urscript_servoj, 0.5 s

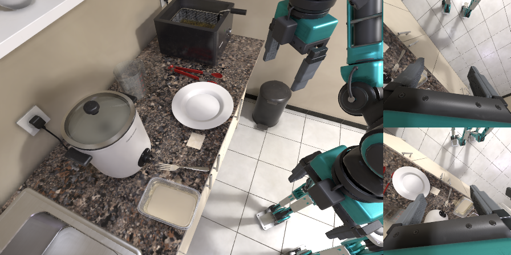R joints 14 136 21 107 -34 104 -152, 269 -309 402, 0 0 -100, 0 100 0, 94. L joints 124 4 -87 86 -56 97 -95, 342 -61 313, 0 0 -100, 0 100 0, 94. Torso joints 245. Camera 565 -45 709, -16 -54 -83, -93 36 -6
servoj([0.2413, 2.3734, 0.3710, 1.8706, -0.5909, 1.8106, -2.6531]) # right
rq_move(0) # right
servoj([2.1665, 0.0712, -1.5141, 1.5052, -0.9796, 1.6926, -1.6509]) # left
rq_move(0) # left
set_torso([0.245])

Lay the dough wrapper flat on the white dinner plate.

servoj([0.2029, 2.2636, 0.3889, 1.8872, -0.6967, 1.7826, -2.5712]) # right
servoj([2.1670, 0.0706, -1.5140, 1.5041, -0.9793, 1.6933, -1.6513]) # left
